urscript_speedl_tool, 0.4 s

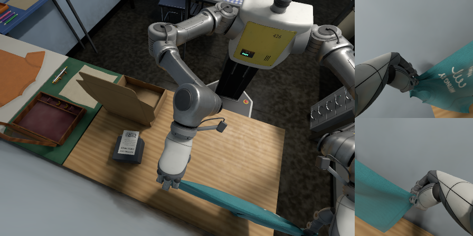R -3 493 43, -10 97 -24, -36 -26 -90, 0, tips 19 50 131, 25 63 135, 6 60 134, -11 56 131. L 342 494 -93, -10 96 -25, 36 27 90, 0, tips 18 -49 132, 25 -63 136, 7 -60 135, -11 -54 131. Base. Camera 812, 1 90 43, 100 -1 0

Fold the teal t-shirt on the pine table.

speedl(in_tool([-0.002, -0.082, 0.040, -0.04, 0.00, 0.02]), a=5) # right
rq_move(255) # right
set_thumb([0.000, 0.000, 0.000]) # right
set_index([0.000, 0.000, 0.000]) # right
set_middle([0.000, 0.000, 0.000]) # right
set_ring([0.000, 0.000, 0.000]) # right
speedl(in_tool([-0.002, 0.085, 0.038, 0.03, 0.00, -0.01]), a=5) # left
rq_move(255) # left
set_thumb([0.000, 0.000, 0.000]) # left
set_index([0.000, 0.000, 0.000]) # left
set_middle([0.000, 0.000, 0.000]) # left
set_ring([0.000, 0.000, 0.000]) # left
set_base([0.000, 0.000, 0.000])
